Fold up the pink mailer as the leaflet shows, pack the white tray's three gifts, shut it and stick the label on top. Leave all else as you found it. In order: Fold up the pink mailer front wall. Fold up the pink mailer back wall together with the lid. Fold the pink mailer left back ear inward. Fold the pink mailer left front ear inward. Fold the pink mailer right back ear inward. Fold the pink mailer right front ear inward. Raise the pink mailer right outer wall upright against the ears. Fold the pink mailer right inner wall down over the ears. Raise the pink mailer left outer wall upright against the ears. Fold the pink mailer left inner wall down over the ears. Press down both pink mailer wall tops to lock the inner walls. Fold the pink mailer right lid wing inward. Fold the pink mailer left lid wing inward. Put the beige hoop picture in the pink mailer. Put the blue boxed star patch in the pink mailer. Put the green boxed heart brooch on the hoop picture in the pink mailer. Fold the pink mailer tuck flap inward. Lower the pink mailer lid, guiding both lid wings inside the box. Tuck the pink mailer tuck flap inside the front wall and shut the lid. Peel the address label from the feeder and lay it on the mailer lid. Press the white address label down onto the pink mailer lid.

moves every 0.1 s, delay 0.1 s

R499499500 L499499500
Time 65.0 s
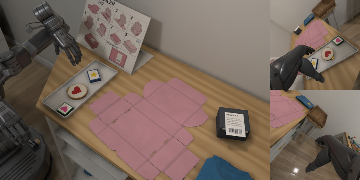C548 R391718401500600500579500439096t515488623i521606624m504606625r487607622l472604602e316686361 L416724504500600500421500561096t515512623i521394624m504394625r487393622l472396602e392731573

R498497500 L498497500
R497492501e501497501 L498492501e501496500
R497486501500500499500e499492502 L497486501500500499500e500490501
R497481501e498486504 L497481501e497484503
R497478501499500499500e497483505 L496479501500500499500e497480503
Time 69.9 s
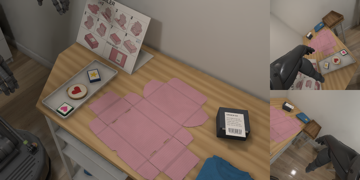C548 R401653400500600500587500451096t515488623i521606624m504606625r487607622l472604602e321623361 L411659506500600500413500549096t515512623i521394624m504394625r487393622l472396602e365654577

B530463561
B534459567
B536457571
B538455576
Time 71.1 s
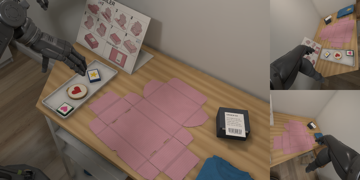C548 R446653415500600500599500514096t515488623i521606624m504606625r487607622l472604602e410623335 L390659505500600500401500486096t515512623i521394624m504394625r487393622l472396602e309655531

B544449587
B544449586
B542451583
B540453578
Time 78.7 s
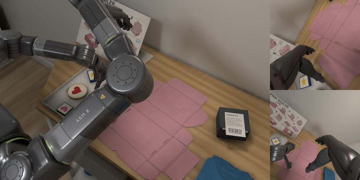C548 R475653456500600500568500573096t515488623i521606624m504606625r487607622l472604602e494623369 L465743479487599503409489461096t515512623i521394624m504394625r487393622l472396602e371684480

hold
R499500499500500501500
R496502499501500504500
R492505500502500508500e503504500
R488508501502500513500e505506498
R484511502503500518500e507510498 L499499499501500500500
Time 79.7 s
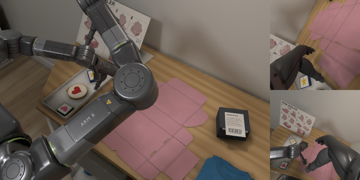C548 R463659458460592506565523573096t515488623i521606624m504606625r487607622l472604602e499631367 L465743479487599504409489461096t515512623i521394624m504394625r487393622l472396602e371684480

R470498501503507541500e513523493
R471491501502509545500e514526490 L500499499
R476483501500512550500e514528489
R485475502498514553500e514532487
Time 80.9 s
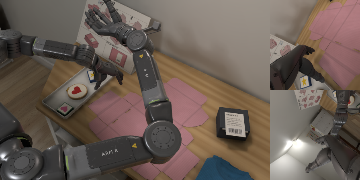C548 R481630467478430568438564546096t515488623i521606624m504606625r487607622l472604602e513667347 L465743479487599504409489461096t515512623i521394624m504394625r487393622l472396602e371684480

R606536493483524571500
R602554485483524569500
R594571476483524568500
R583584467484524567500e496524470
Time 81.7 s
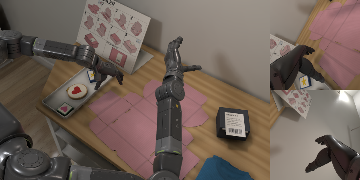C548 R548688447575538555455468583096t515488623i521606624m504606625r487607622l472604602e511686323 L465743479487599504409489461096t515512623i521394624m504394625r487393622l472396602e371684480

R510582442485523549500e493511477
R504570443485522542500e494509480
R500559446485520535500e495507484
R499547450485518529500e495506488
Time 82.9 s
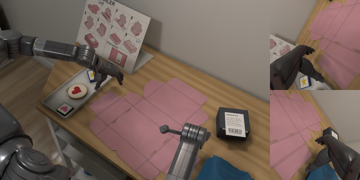C548 R550744395505599487539510592096t515488623i521606624m504606625r487607622l472604602e506692308 L465743479487599504409489461096t515512623i521394624m504394625r487393622l472396602e371684480

hold
hold
hold
hold
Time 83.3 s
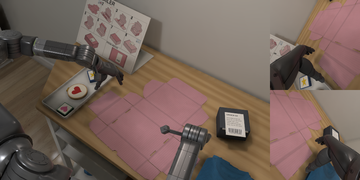C548 R550744395504599487539511592096t515488623i521606624m504606625r487607622l472604602e506692309 L465743479487599504409489461096t515512623i521394624m504394625r487393622l472396602e371684480

hold
R498497500
R497496500
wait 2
R499499500
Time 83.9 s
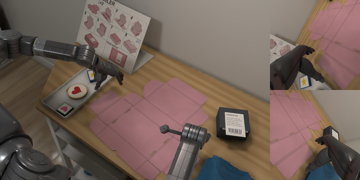C548 R550743395504599487539511592096t515488623i521606624m504606625r487607622l472604602e506692308 L465743479487599504409489461096t515512623i521394624m504394625r487393622l472396602e371684480

hold
R499500501t500503501i500497501m500497500r500497500l500498501 L499500500t500497501i500503501m500503500r500503500l500502501
R499504501t500508501i500492501m500491500r500491500l500494503 L499504500t500492501i500508501m500509500r500509500l500506503
R499508501t500512501i500489501m500488500r500488500l500492504 L500509500t500488501i500511501m500512500r500512500l500508504
R499514501t500512500i500488500m500488500r500488500 L501514500t500488500i500512500m500512500r500512500
R500517502t500511500i500489500m500488500r500488500l501495502 L501517500t500489500i500511500m500512500r500512500l501505502
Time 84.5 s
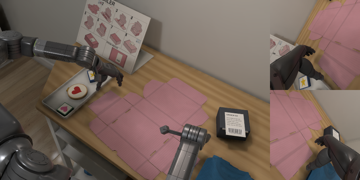C548 R550747395504599487539511592079t515500624i521593626m504594625r488594622l472597606e506693309 L466747479487599504409489461079t515500624i521407626m504406625r488406622l472403606e372686479

R500518502t500512500i500489500m500488500r500488500l501493503 L501518499t500488500i500511500m500512500r500512500l501507503
R499518502t500513500i500489500m500488500r500488500l500488503 L501519499t500487500i500511500m500512500r500512500l500512503
R499518502t500507500i500498500m500499500r500496500 L501518500t500493500i500502500m500501500r500505500
R500517502t501520497i500491499m500496499r500496500l500491500 L501517501500499499500t501480497i500509499m500504499r500504500l500509500
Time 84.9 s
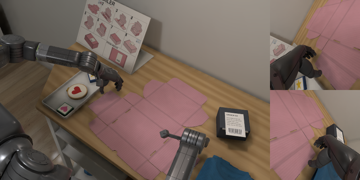C548 R550754396504599487539511592053t515513624i521581626m504581625r488581622l472586610e505697311 L466754479487599504409489461053t515487624i521419626m504419625r488419622l472414610e373690477

R500513502t500501500i500497500m500496500l500498499 L501513501t500499500i500503500m500503500l500502499
R499510501t500509499i500493500m500494500l500498500 L500511499t500491499i500507500m500506500r500502500l500502500
R497506501t499493501i500501500m500498500l500499500 L500506498t499507501i500499500m500502500l500501500
R495506499 L498504496
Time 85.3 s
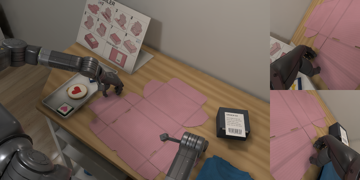C548 R551758397504599488539509592039t515522624i520574625m504577625r488579622l472581609e504698313 L467759479488599504409490460040t515478624i521424625m504423625r488421622l472419609e374692476

R492506500499498501500i501504500 L493503494
R489506501499497501500i501504501 L489503492499498501500
R486506503499497501500i502504501 L486503490499498501500
R485506503498497501500i502505501 L484503490499497501500i502500501e490500503
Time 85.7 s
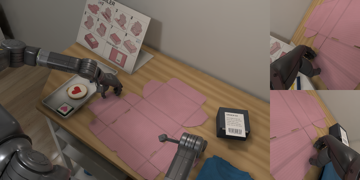C548 R548758398505599489537508593045t514516624i520576625m504578625r488579622l472580609e504699312 L465759477488599504410491458047t515484624i520421625m504422625r488421622l472420609e371693476

R485506503498497501500i503505501 L484503491i502501501
R485506502498497501500 L484504492499498501500
R485506502498497501500i503505502 L484504492499497502500
R485506502498496501500 L484504491499497502500i501503500
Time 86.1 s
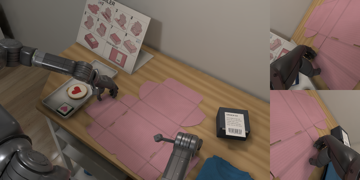C548 R545758399506599489534508594046t514516624i520577625m504578625r488579622l472580609e503699311 L460759474489599503411492456048t514484624i521421626m504422625r488421622l472420609e367693477

R485506503498496501500 L484504491499498502500
R484507504498496502500i503505501 L485504491499498501500i501501500
R484507504498496502500 L485504490499498501500
R483507504498496502500 L486504490499498501500
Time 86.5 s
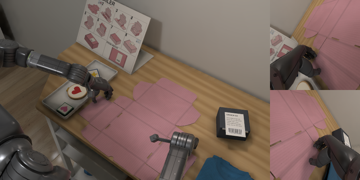C548 R541758400507599489531508595046t514516624i520576626m504578625r488579622l472580609e503699310 L455759471488599503413491452045t514484624i521425625m504422625r488421622l472420609e363694478

R483507504498496502500i504506500 L486504490499498502500i501497500
R483507504498496502500 L486504490499498502500i501497501
R485507503i505507500 L488503491499498501500i501496501
R487507503498497502500i505507501 L490504494i501496501
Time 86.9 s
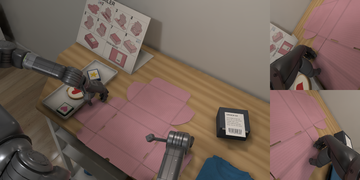C548 R538758401507599489528508596046t515516624i520576625m504578625r488579622l472580609e503700310 L450759468488599503415491449046t514484624i521425625m504422625r488421622l472420609e359695478

Li501496501
R491507502498498502500i505508501 L497504497i502496501
hold
hold
R492505502i505509501 L499502498
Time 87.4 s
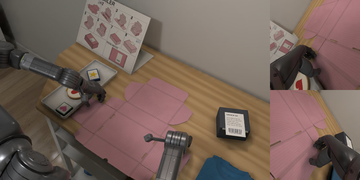C548 R537758401507599489527508596046t515516624i520576625m504578625r488579622l472580609e503700310 L448759467488599503415491448046t514484624i520423626m504422625r488421622l472420609e358695478

R491495505498496502500t500494500i506516500m500506500r500506500l501504500 L500491499e503492503
R489485509499493502500t500488500i507523499m500512500r500511500l500511499 L500479496499501500500
R482484513500485502500t501484500i505527497m500516500r500516500l500515497 L498475481502500495500i500500499
R474490514501477503500t501484500i497512499m500515500r500514500l499513496 L493481459504499491500i499502499
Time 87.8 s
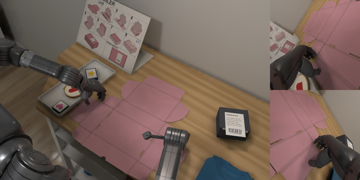C548 R533755404506599489517510598074t515505625i527600624m504589625r488590622l473591608e504699312 L448753464490599503415493448048t514484624i522420626m504422625r488421622l472420609e358693479

R466497514502472503500i494500501r500509500 L490489445505499488500
R466499514502472503500i495494502l500504499 L490493441506499487500e505524487
R466500515502472503500t500499500 L491496441506499486500e510527483
R468501516502472503500i499498500 L491496441505498486500e514530479
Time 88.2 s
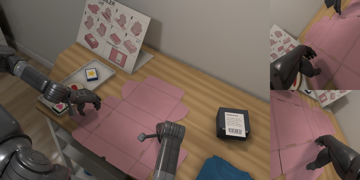C548 R518755411505600494473507596089t515495624i522599625m504598625r487599622l472599605e504700316 L446749439510599512417515447047t515484624i521422625m504422625r488421622l472420609e360702474

R467500516502472503500 L491497441505499486500e517534474
R467500516502472503500 L491497441505499486500e520535469
R467500515502473503500 L493500445506499486500e521534465
R468500515502473503500 L497505448507499485500e521532462
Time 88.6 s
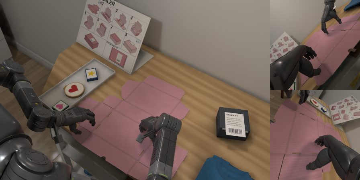C548 R506755417503600498443503582089t515495624i521599625m504598625r487599622l472599605e503703325 L444748418527595519422533447047t515484624i521422625m504422625r488421622l472420609e367715462

R473500513502477503500 L505515460509499484500e517527465
R480501509501483502500 L512524472510499484500e513521470
R490504505 L514527482511500484500e508516474
R496508502500497500500 L512526485511501484500e501517474
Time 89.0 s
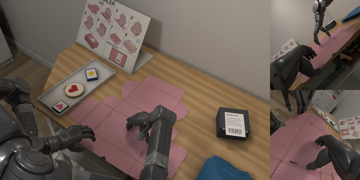C548 R498756421500600500424500565089t515495624i521599625m504598625r487599622l472599605e502704333 L449757405548581533433559454047t515484624i521422625m504422625r488421622l472420609e373725449

R499512500 L508520489509500487500e496516478
R498513500 L506514492506500490500e495513482
R499512500 L505506499e494506491
R500510500 L504502505501501498500e493503498
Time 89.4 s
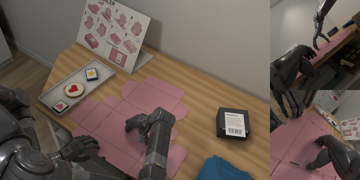C548 R498760421500600501424499565089t515494624i521599625m505598624r487599622l472599605e501706333 L452762402557572539441569459047t515484624i521422625m504422625r488421622l472420609e372730442

R500510500 L506500511501500499500e493501503
R500510499m499502501 L507500513e494501503
Rt499503500m499503502 L508499512500500499500
L506498509
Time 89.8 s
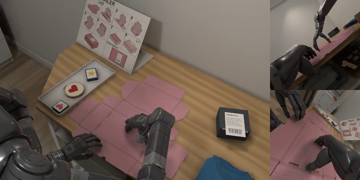C548 R498760421500600502424499565090t515493624i521599625m505597624r487599622l472599605e501706333 L455762407558571540442571460047t515484624i521422625m504422625r488421622l472420609e370730443

L503490505
Rt499503501m499503502 L501482502
Rt499504501m498504502 L501477503
L503477505499500501500
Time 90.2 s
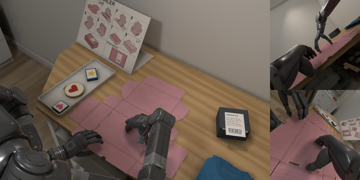C548 R498759421500600502424498565089t515494624i521599625m505597625r487599622l472599605e501706333 L455755408558571540442571460050t515487625i521422625m504422625r488421622l472420609e370729445

L507479509498500504500t500498500e506492510
Rt499504501m498504502 L510480513496500507500e508490512
Rm499504501 L513480516493500510500t500493499e509488513
Rm499504501 L514482517491500512500t501491499e509488513
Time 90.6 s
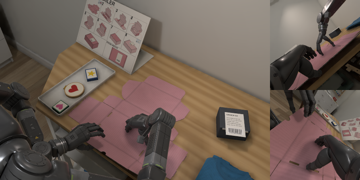C548 R498759421500600502424498565088t515495625i521599625m503598626r487599622l472599605e501706333 L459748412550579534435561455054t514491624i521422625m504422625r488421622l472420609e372725449

L516484519490500514500t501489499e511487513
Rm500504501 L517488520489500516500t501488499e512487512
L518492521489500516500t501487500e513486511
Rt498503500m500505501 L519495522489500516500t501487500e513485509
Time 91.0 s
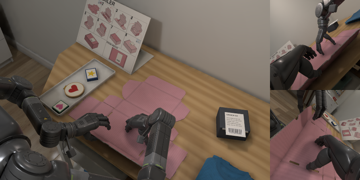C548 R498759421500600502424498565088t515495625i521599625m503598625r487599622l472599605e501706333 L463745418534591523425541449051t515488624i521422625m504422625r488421622l472420609e376720454

L519500523489500516500t501487500e513486508
Rm500505501 L518503522490500515500e513487507
Rm501504501 L517507521490500514500
L516509520491500513500t501492499
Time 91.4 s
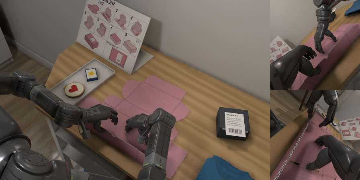C548 R498759421500600502424498565088t515495624i521599625m503599625r487599622l472599605e501706333 L469746425514599509419517445045t515482625i521422625m504422625r488421622l472420609e381715457

L513510517493500510500t501493499
L510508513495500507500
L506505508t501494499
Rt497502501 L502502504t501495499
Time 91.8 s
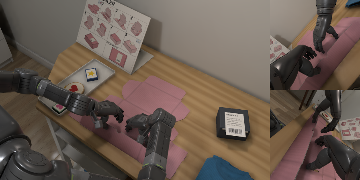C548 R498759421500600502424498565088t516495624i521599625m504599625r487599622l472599605e501706333 L472749429503600502417504444045t515482624i521422625m504422625r488421622l472420609e384713457

L497498497502499497500t501495499
L491494491504499494500t501496499
Rm500505500 L486493483505500492500
L481493478505500492500t501498500e493508496
